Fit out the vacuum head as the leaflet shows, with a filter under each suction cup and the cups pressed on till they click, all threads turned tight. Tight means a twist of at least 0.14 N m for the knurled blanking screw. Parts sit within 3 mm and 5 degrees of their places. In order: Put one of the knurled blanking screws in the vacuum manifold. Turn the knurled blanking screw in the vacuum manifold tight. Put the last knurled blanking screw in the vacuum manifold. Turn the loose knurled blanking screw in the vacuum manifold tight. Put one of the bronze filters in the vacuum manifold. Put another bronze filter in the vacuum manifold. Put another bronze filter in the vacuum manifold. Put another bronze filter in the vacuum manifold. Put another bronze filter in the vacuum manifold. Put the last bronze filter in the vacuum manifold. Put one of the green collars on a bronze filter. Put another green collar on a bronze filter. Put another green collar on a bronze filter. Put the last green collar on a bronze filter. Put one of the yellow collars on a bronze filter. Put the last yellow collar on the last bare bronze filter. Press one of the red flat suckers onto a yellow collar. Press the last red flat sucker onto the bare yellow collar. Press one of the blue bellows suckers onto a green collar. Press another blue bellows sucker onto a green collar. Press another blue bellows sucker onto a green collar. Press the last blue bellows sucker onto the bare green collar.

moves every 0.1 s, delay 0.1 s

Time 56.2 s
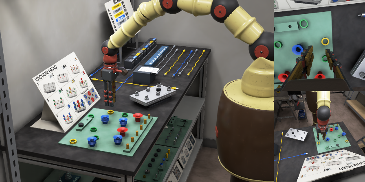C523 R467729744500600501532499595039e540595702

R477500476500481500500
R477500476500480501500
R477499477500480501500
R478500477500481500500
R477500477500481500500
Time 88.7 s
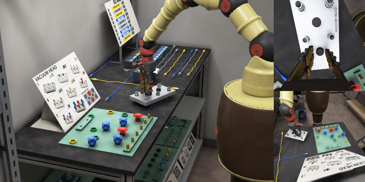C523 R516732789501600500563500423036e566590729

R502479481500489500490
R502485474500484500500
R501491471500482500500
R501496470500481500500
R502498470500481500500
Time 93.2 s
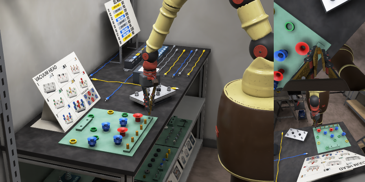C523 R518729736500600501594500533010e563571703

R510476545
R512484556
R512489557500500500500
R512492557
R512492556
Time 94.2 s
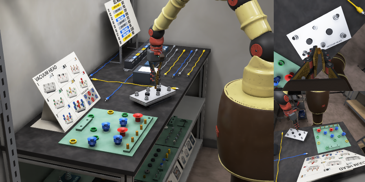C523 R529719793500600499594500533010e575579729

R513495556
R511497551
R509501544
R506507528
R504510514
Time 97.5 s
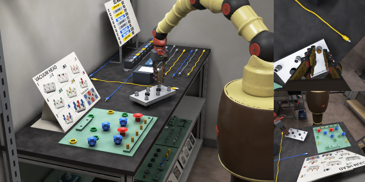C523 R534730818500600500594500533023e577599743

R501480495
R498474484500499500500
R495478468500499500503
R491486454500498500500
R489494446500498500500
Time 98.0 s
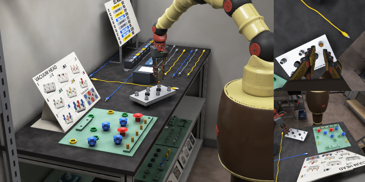C523 R533722810500600501594500534023e577586736

R488501443499498500500
R488503443499498500500
R489504443499498500500
R489504443500498500500
R489504442500498500500
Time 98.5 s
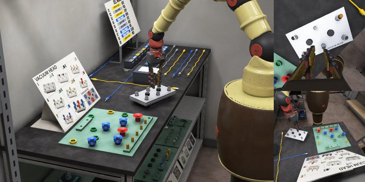C523 R526723781500600501593500538026e572576723

R488504442499498500500
R488503443499498500500
R488504443499498500500
R489504442499498500500
R489504442499498500500
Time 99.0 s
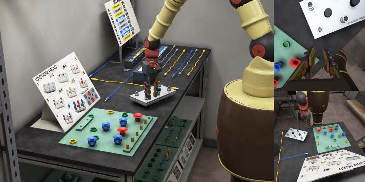C523 R520726752501600501591499541026e565571709

R489504443499498501500
R489506444499498501500
R490508449499498500500
R491510457499498500500
R495512471
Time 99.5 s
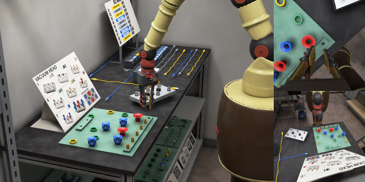C523 R514729727500600501590499544026e560570697

R498512485
R500507495
hold
R501498500
hold
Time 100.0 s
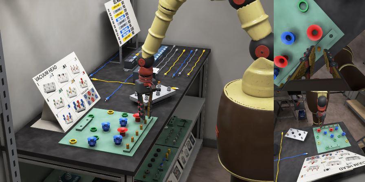C523 R512735719500600500589500545026e557573694

hold
hold
R500503499
R500507499
R501509499
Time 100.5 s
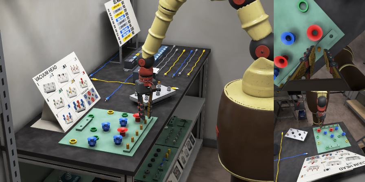C523 R512736719500600500589500545026e557573695

R501508499501500500474
R501506499
R501504499
R501501499
hold
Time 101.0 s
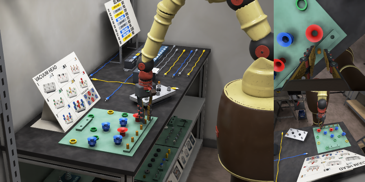C523 R512740719501600501589499545023e555577695

hold
hold
hold
hold
hold
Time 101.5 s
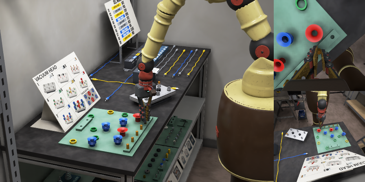C523 R512740719501600501589499545009e555577695

R501490499
R502480500
R503470503
R505467509
R511469524
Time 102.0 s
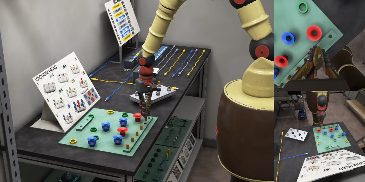C523 R513730721500600501589500545009e559570694

R517475539
R521483549
R522488552500500500500
R522492552
R522493551
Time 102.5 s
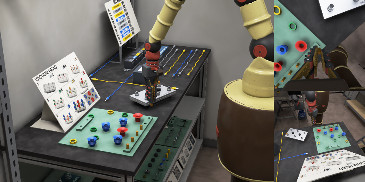C523 R523722745500600499589501545009e569566706

R523494550
R522493551
R523493552
R523494552
R523494552
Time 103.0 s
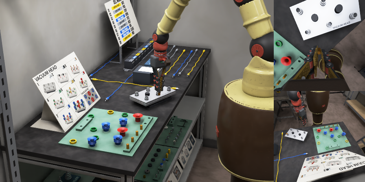C523 R534720771500600499589500545009e577569719

R522494552
R522494551
R522495550
R520499545
R517503538
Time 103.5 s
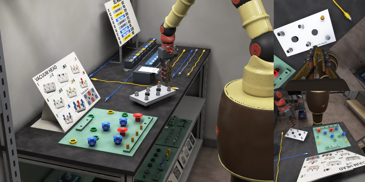C523 R545718797500600499589500545009e583576732

R511508523
R506509511
R502508502
R501504499
hold
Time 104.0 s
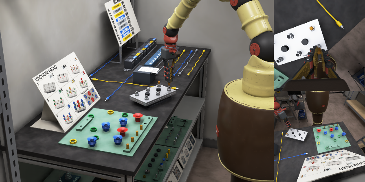C523 R547723805500600500589500545009e584581736

R501500499
hold
hold
hold
R501498498
hold
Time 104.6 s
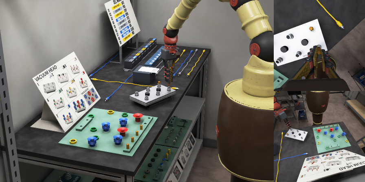C523 R547723805500600500589500545009e584582737

R501499498
R500501498
R500503498
R501504498
R501505499
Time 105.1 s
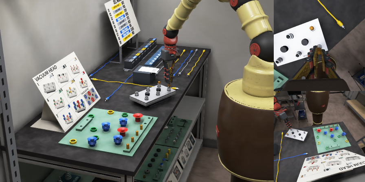C523 R547725804500600500589500545009e584583737

R501506499
hold
hold
hold
R501501498
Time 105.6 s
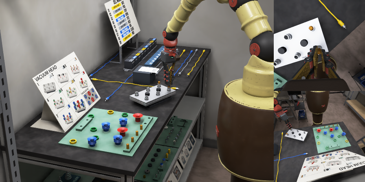C523 R547727804500600500589500545009e583584737

R501505498500500500514
R501507499
R501506498
hold
hold
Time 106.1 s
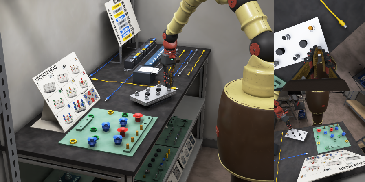C523 R547731804501600500589500545016e583586738

hold
hold
R501498500
hold
hold
hold
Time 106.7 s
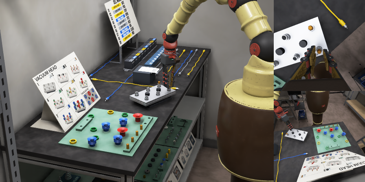C523 R547730804500600500589500545023e583586738

R501489498
R500481496
R496475487
R491479473500499500503
R485485460
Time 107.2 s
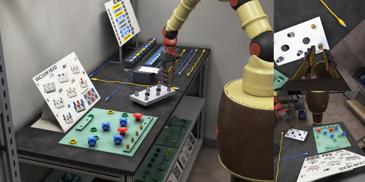C523 R545723799500600501589500545023e583579733

R482493451500498500500
R480499447
R480502448499498500500
R481504448499498500500
R481504448499498500500
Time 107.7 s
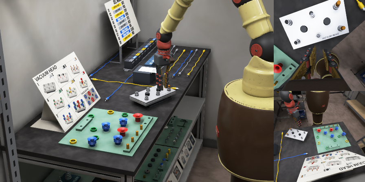C523 R536722777500600501588499548023e578572723

R481503447
R480503447499498500500
R480504447
R480504448499498501500
R481503448
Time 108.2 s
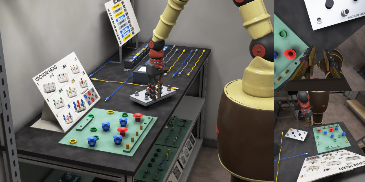C523 R525725750501600501587499550026e570569710

R481503447499498501500
R480503448500498500500
R480504447500498500500
R480505447
R481506449499498501500
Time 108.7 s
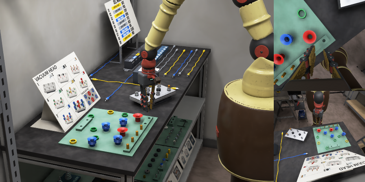C523 R514728721501600501585499553026e560568693

R483508454
R486510462
R492511475499499500500
R497511487
R499506496
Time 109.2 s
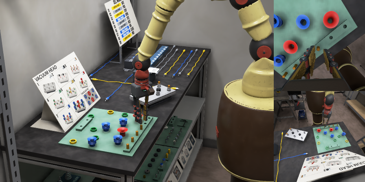C523 R507734704501600501584499555026e554572685

hold
hold
hold
hold
hold
R501499500
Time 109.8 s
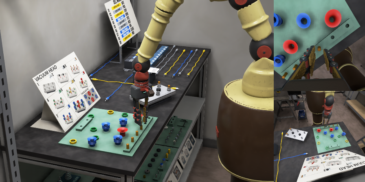C523 R507735704501600500584499555026e553572685

hold
R501499500
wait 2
R501503500
R501507500
R501509500
R501508500500500501474
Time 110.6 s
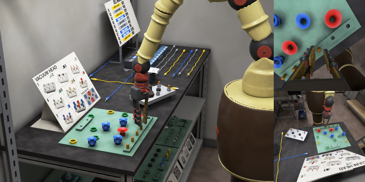C523 R507737705501600500584499555026e552575686

R501506500
R501504499
hold
R501499499
hold
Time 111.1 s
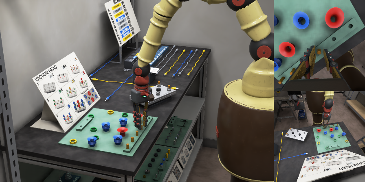C523 R507740705500600500584500555023e551577686

hold
hold
hold
hold
R501489499
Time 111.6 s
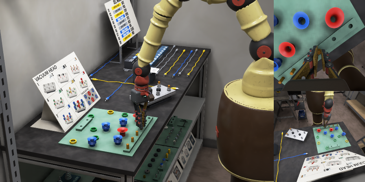C523 R507740705500600500584500555009e551577686

R501479500
R502469506
R504467514
R505470531
R506477546
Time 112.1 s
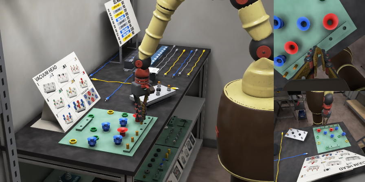C523 R507728709499600500584500555009e558568688

R507485556
R507490559
R508493559
R508493559
R508494558
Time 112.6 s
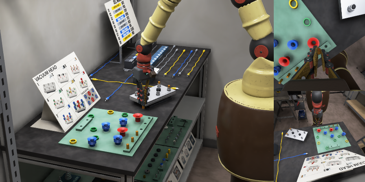C523 R511722738500600499584501555009e563569703

R507494558
R508494558
R507493558
R508493558
R507494558
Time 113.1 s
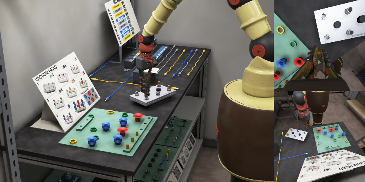C523 R514720765500600499584500555009e566574715

R508495558
R508496557
R507498552
R506502544
R504507529
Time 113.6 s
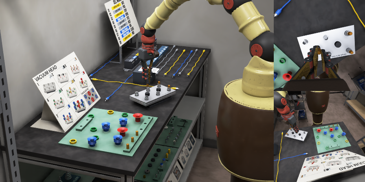C523 R517719797500600499584500555009e569587732

R502509514
R501508503
R501504499
R502501498
R502500499
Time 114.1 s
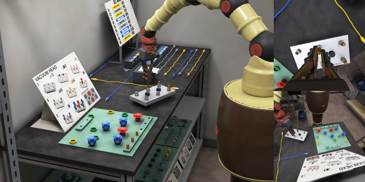C523 R518724803500600500584500555009e569592734

hold
hold
hold
hold
hold
hold
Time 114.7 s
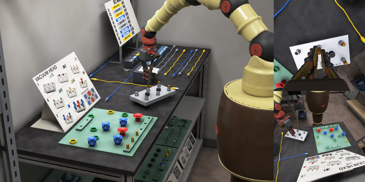C523 R518724803500600500584500555009e569592735

R501497498
hold
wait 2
R502499499
R502501499
R502502499
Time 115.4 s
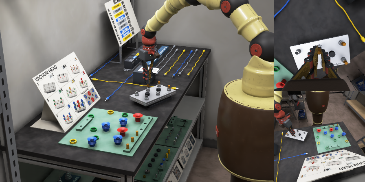C523 R518724803500600500584500555009e569592735

R501503499
R501505499
R501506498
hold
hold
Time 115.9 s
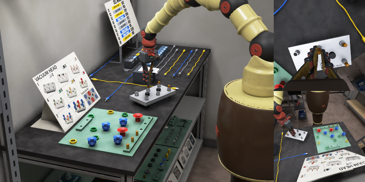C523 R518727803500600500584500555009e569594735

hold
hold
R501502498
R501506498500500500514
R501507499
R501504499
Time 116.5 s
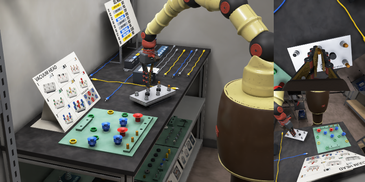C523 R518729803500600501584500555009e568595735

R501501498
R501499499
hold
hold
hold
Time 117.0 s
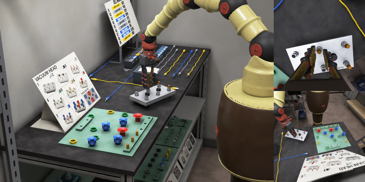C523 R518731803500600500584500555023e568596736

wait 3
R501488499
R501479496
R499474484500500500500
R498478467500499499503
R494486453
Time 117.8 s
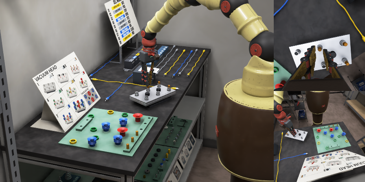C523 R518724799500600500584500555023e569587731

R492493444500499500500
R493500441499498500500
R493502442499498500500
R493504442499498500500
R493504441
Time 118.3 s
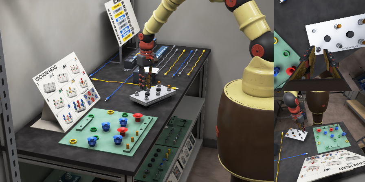C523 R514722772500600501582499557026e565577717

R493503441499498500500
R493503441
R493503441499498500500
R493503441
R493503441499498500500
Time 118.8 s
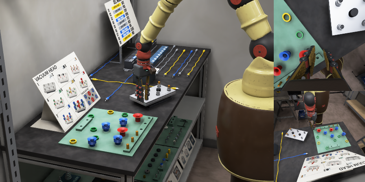C523 R509725742500600501580499560026e561571702

R492503442499498500500
R492504442499498500500
R493504441
R493504441499498501500
R494505442
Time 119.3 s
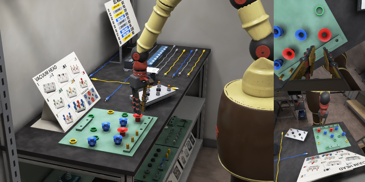C523 R505728712501600501579499562026e555569686

R494507448499498500500
R494510456
R496512471
R498512485
R500507495
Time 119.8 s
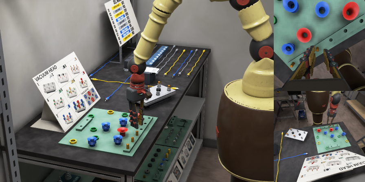C523 R502733691501600501577499564026e550572676

hold
R502498501500500501500
hold
hold
hold
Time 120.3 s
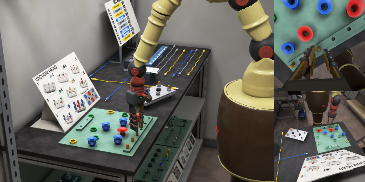C523 R502735690500600500577500564026e550573676

hold
R500499500
hold
hold
hold
R501503500
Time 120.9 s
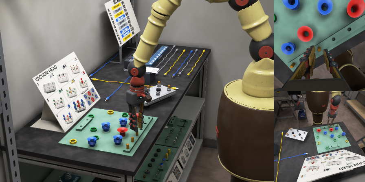C523 R502735690500600500577500564026e550573676

R501507501
R501509501
R500508500500500500474
R501506499
R501504499
